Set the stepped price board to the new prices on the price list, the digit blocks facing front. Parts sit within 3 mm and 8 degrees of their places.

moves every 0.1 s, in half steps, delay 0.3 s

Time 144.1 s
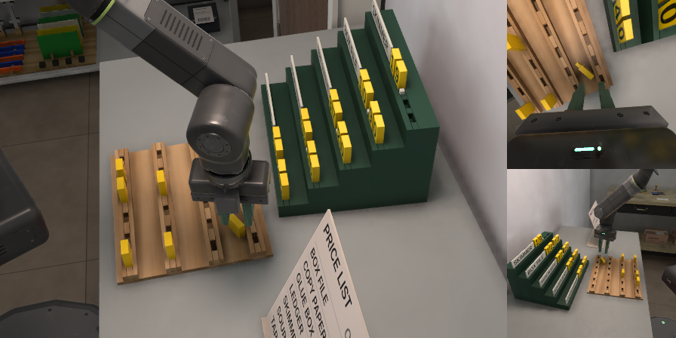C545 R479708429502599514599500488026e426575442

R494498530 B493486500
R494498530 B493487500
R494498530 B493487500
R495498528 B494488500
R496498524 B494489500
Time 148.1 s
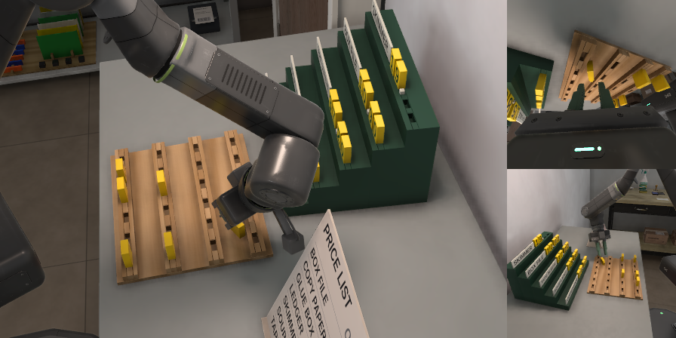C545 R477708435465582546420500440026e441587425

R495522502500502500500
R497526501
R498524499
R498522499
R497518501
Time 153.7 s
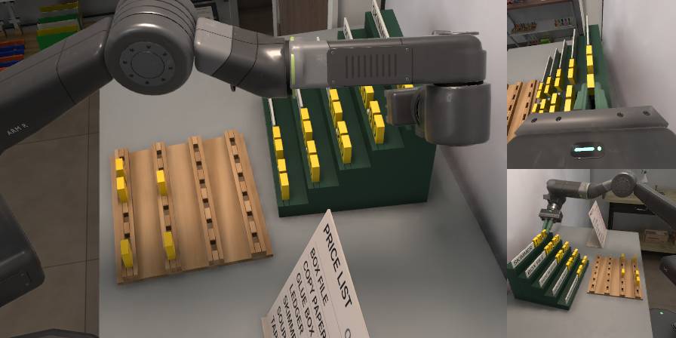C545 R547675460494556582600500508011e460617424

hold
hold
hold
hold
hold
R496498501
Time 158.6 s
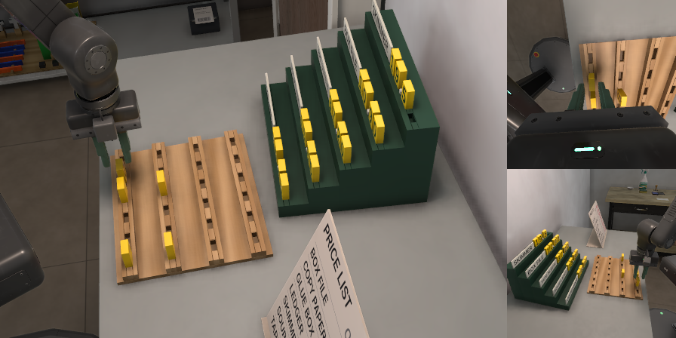C545 R427708466500600500598500518026e396562460

R500524500
R498524499
R498520499500502500500
R498514499500502500474
R498506499500500500500
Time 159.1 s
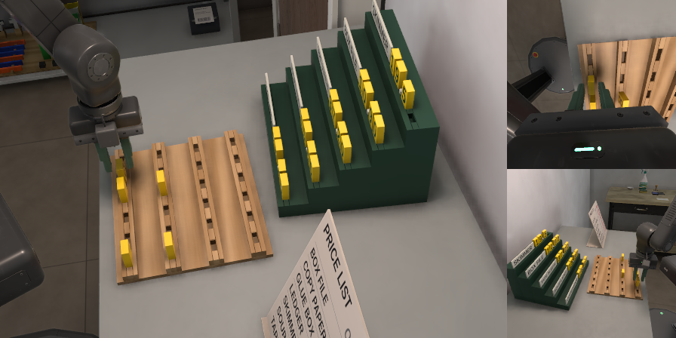C545 R427712466500600500598500518026e399564463

hold
hold
hold
hold
R500496500
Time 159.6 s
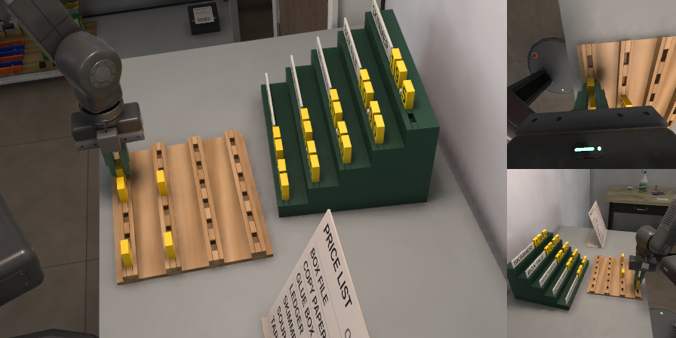C545 R427714466500600500598500518011e402567466

R500484500
R499472497
R501464496
R510458497
R525456496500506500500
R540456495500518500500
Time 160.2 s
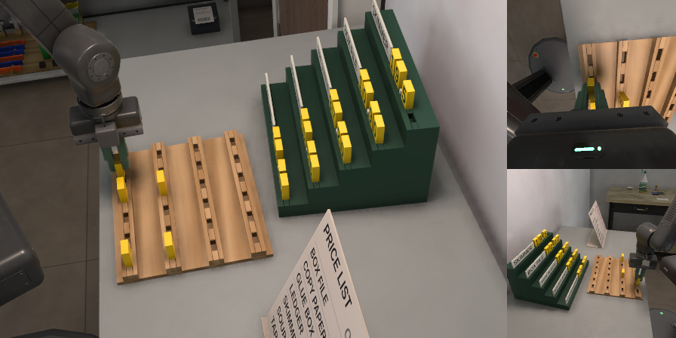C545 R427710466500600500598500518011e399564463

R556456492500540500500
R572456488500564500500
R585456487498582499500
R594456485498590499500
R602458486500594500500
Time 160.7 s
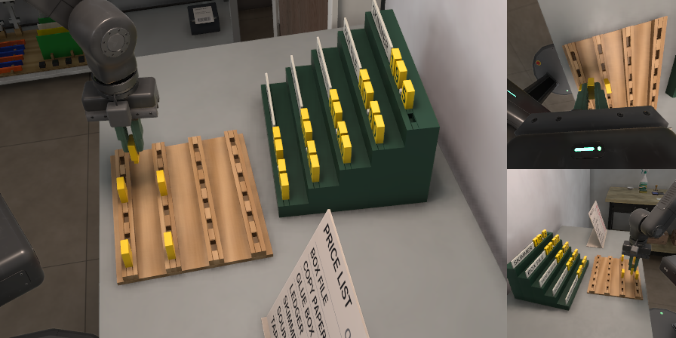C545 R437698464500600501600500495011e393559453

R609458484500596500500
R613460484498596499500
R616460482499594497500
R618462483501594498500
R618464483500596500500
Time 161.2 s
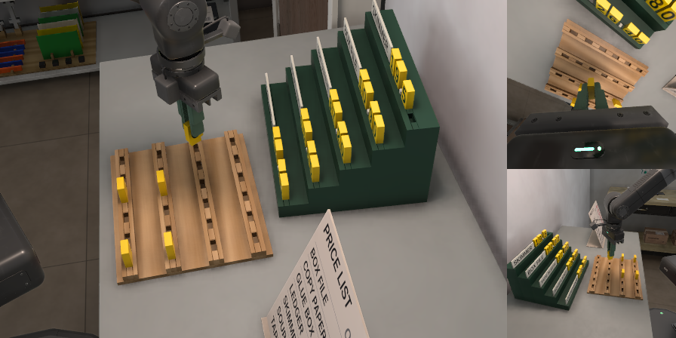C545 R466686460499600500560500420011e401561448

R620466484500596500500
R619466486499594497500
R616468487499594497500
R614470488501596498500
R609474489501596498500
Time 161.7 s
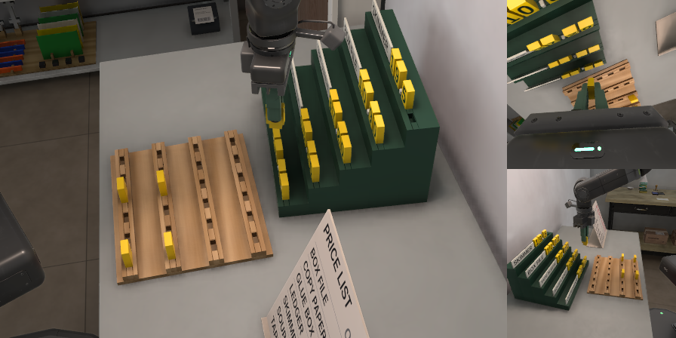C545 R499676456499600500473500404011e418569447

R604478491499594497500
R595482494499586497500
R585484497501572498500
R572490499501548498500
R559496501501526498500
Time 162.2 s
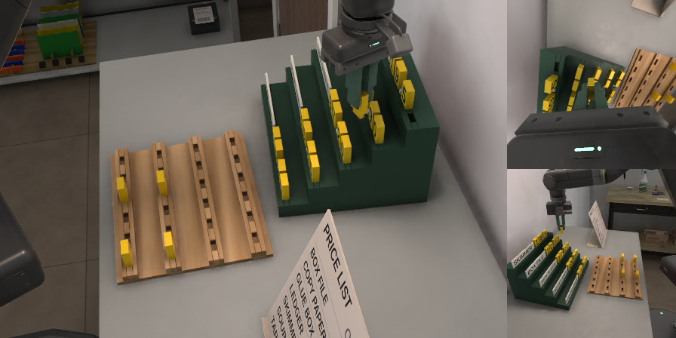C545 R530670453499600499408499461011e438586447

R541500503
R525506506
R509512505
R499516502
hold
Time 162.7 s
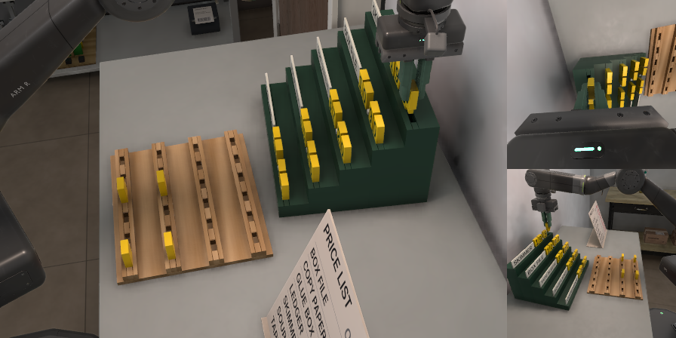C545 R547669453500600500400500492011e453607448

hold
R497498501
hold
hold
hold
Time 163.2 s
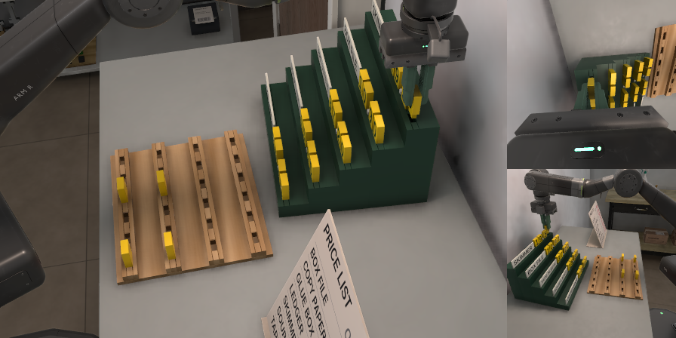C545 R548671453500600500400500492011e455610449

R496496501
R493496502
hold
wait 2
R498504499
R498510499
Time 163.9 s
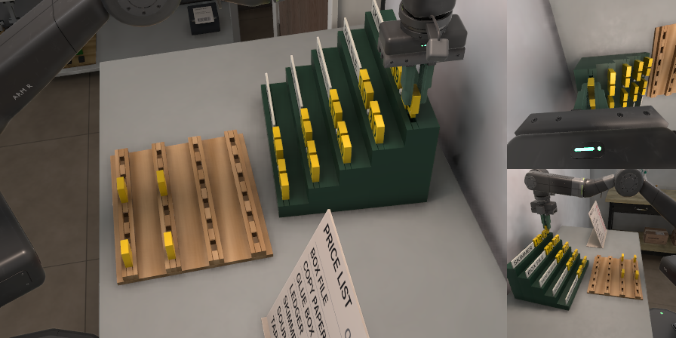C545 R547671453500600500400500492011e454609449

R498516499
R496518501
R496514501
R497510501500500500515
R497508501
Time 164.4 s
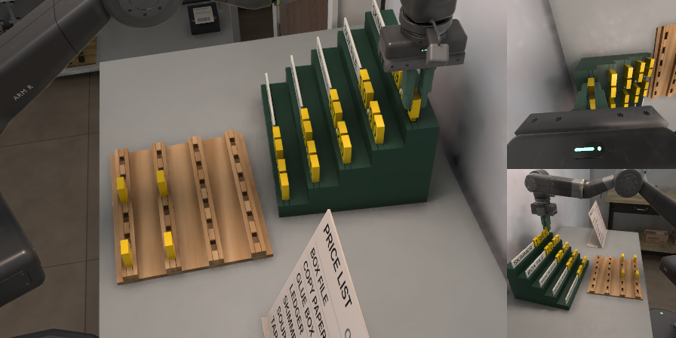C545 R548674453500600500400500492011e455610449

hold
hold
hold
hold
hold
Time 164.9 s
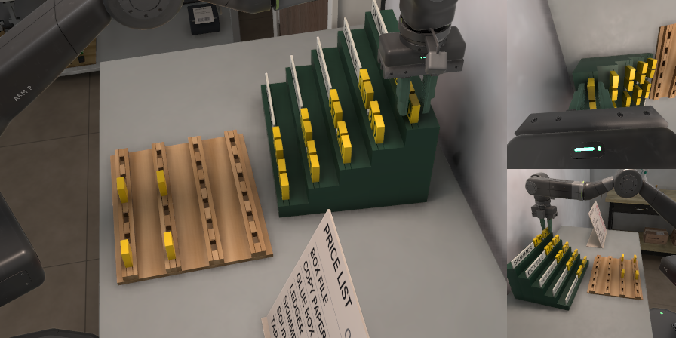C545 R548677453500600500400500492026e455611449

R496484499
R496468501
R492456499
R485452499
R473448499
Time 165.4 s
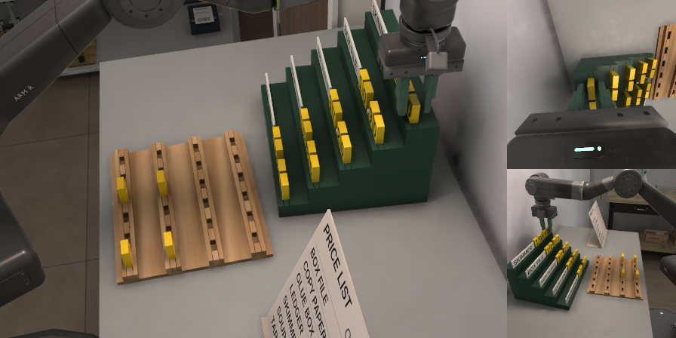C545 R548676453500600500400500492026e455610449

R456446498
R442446497
R436448495
R434452496
R436458497
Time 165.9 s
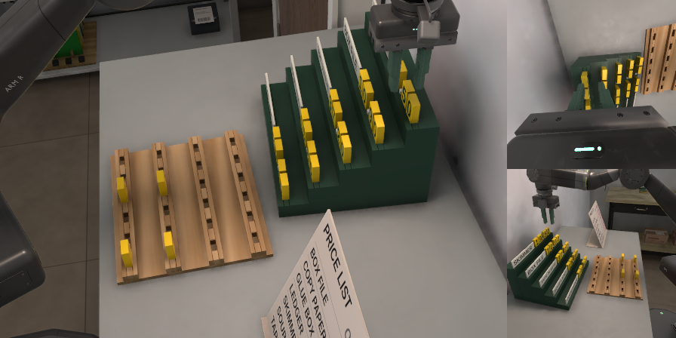C545 R542663453500600500400500492026e449600448

R442464497
R454472497
R473486499
hold
R498498499
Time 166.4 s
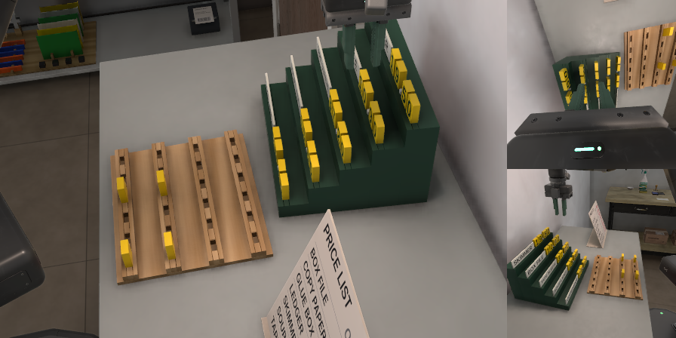C545 R525651452500600500400500492026e433581446

hold
hold
hold
R497498501
hold
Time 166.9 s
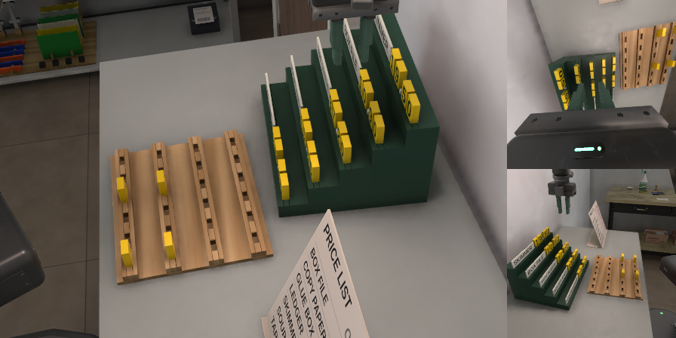C545 R523649451500600500400500492026e431578445

hold
hold
hold
hold
hold
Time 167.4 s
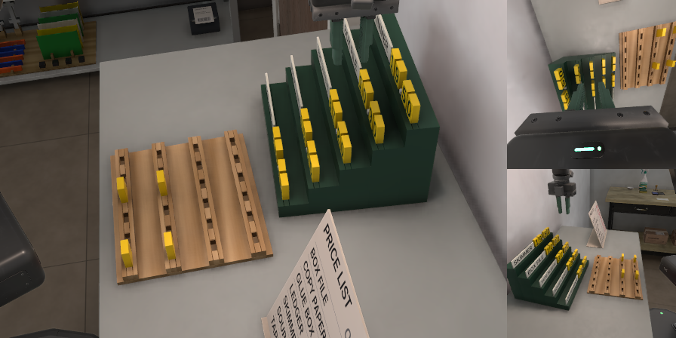C545 R523649451500600500400500492026e431579445

hold
hold
hold
hold
hold
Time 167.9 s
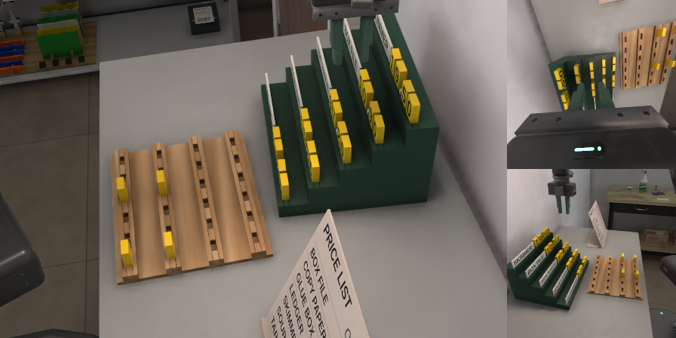C545 R523649451500600500400500492026e431579445

done
